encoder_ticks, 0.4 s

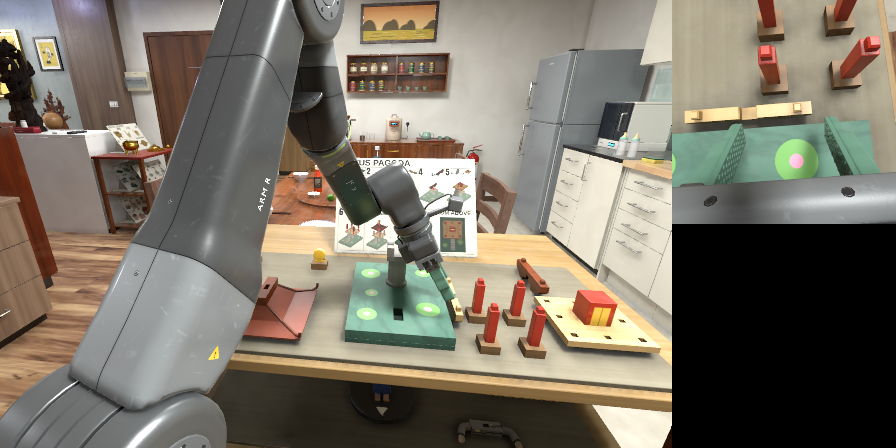R joints 20 43 92 -43 44 -78, 522 -328 954, -1 -50 -87, -100 1 0, 70. Torso joints 473. Base. Camera -97 -183 1299, 93 11 -34, 11 -99 0
2271,2532,3090,1561,2550,1160,70,473,0,0,2048

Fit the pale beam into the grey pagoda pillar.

2278,2544,3088,1554,2540,1164,70,472,0,0,2048
